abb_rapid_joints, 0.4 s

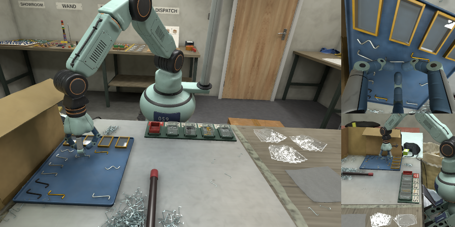R joints 31 35 92 8 44 -114, 436 -285 31, -1 0 -100, 22 98 -1, 17, tips 0 -17 132, 14 8 132, -14 8 133. Torso joints 168. Base. Camera 1017 14 488, -89 1 -45, -1 100 4
MoveAbsJ [31.4,34.8,91.9,7.5,44.5,-113.7], vmax, fine, tool0;
g_MoveTo 17.3;
Set_thumb [0.0,-17.0,132.5];
Set_index [14.3,8.2,132.2];
Set_middle [-14.3,8.2,132.9];
Set_torso [167.7];
Set_base [0.0,0.0,0.0];

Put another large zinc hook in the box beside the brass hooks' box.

MoveAbsJ [31.5,37.3,92.6,8.0,41.3,-114.4], vmax, fine, tool0;
g_MoveTo 17.7;
Set_thumb [0.0,-16.3,131.6];
Set_index [14.9,8.3,132.4];
Set_middle [-14.4,8.4,133.1];
